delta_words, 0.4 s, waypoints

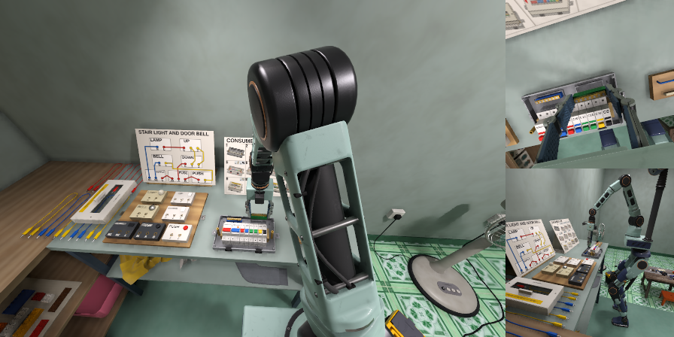R 27 609 423, 1 100 1, 100 -1 -5, 69. Base. Camera 696, 0 65 76, 100 0 0

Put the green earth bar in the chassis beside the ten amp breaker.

R right 1 down 17 tipaway 0 close 11 B500500500
